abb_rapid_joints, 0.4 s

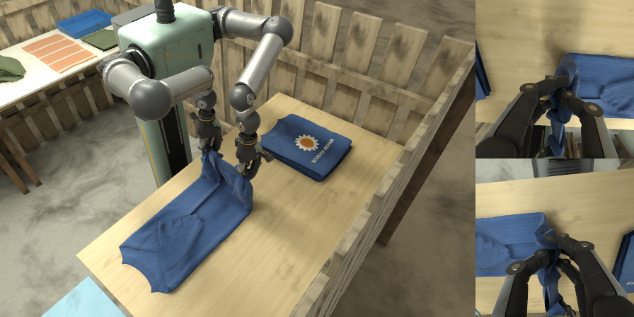R joints 109 23 -109 142 -70 3 116, 305 -95 171, -1 -1 -100, 0 100 -1, 3, tips 0 -7 142, 23 -5 142, 0 13 147, -23 -1 146. L joints 106 -7 -110 83 -70 18 -91, 491 -95 170, 1 1 -100, 0 -100 -1, 3, tips 0 7 143, 23 13 139, 0 -14 147, -23 -2 145. Torso joints 763. Base. Camera 977 -710 1056, -45 52 -72, 77 64 -2
T_ROB_R: MoveAbsJ [109.4,23.3,-108.6,142.1,-69.7,3.1,116.3], vmax, fine, tool0;
T_ROB_R: g_MoveTo 2.7;
T_ROB_R: Set_thumb [0.0,-7.3,142.3];
T_ROB_R: Set_index [23.0,-5.3,142.1];
T_ROB_R: Set_middle [0.0,13.2,146.8];
T_ROB_R: Set_ring [-23.0,-1.1,145.6];
T_ROB_L: MoveAbsJ [105.7,-6.5,-110.3,82.8,-70.2,17.8,-90.6], vmax, fine, tool0;
T_ROB_L: g_MoveTo 3.3;
T_ROB_L: Set_thumb [0.0,7.5,142.9];
T_ROB_L: Set_index [23.0,12.8,139.3];
T_ROB_L: Set_middle [0.0,-13.5,146.7];
T_ROB_L: Set_ring [-23.0,-2.2,145.4];
Set_torso [762.5];
Set_base [0.0,0.0,0.0];

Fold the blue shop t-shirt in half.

T_ROB_R: MoveAbsJ [109.4,23.7,-108.7,142.3,-69.7,3.0,116.2], vmax, fine, tool0;
T_ROB_R: g_MoveTo 0.0;
T_ROB_R: Set_thumb [0.0,15.7,127.6];
T_ROB_R: Set_index [23.0,-10.5,139.3];
T_ROB_R: Set_middle [0.0,-4.2,139.5];
T_ROB_R: Set_ring [-23.0,-14.9,137.6];
T_ROB_L: MoveAbsJ [105.6,-6.9,-110.3,82.3,-70.3,17.9,-90.6], vmax, fine, tool0;
T_ROB_L: g_MoveTo 0.1;
T_ROB_L: Set_thumb [0.0,-16.9,126.7];
T_ROB_L: Set_index [23.0,13.6,139.0];
T_ROB_L: Set_middle [0.0,5.0,139.2];
T_ROB_L: Set_ring [-23.0,11.6,138.0];
Set_base [0.0,-23.2,0.0];
